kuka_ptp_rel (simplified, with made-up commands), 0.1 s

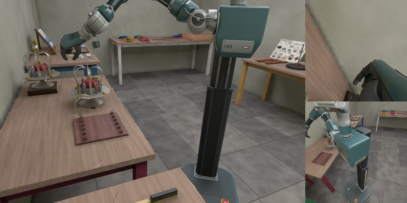R joints 14 124 -54 100 55 -52 65, 260 -732 1103, -42 -41 -81, 61 -79 8, 8, tips 15 31 124, 16 64 126, 6 44 74, -10 40 66, -21 39 59. Torso joints 771. Base. Camera 1107 -163 1308, -90 -18 -40, -21 98 3

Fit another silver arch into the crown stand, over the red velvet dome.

PTP_REL {A1 0.16, A2 -0.21, A3 -0.18, A4 0.07, A5 -0.33, A6 -0.10, A7 0.20}
GRIP(8.5)
SET_torso({t1 -8.0})
